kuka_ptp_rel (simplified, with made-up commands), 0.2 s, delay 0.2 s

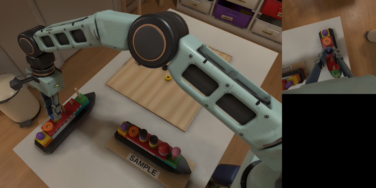R joints 6 68 30 51 -12 64 -81, 691 154 133, -2 28 -96, 100 5 -1, 26. Torso joints 387. Base. Camera 218 230 767, 35 -42 -83, -79 -61 -2

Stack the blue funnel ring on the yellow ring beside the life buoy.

PTP_REL {A1 -0.05, A2 0.07, A3 -0.01, A4 -0.09, A5 -0.01, A6 0.02, A7 0.01}
GRIP(14.4)
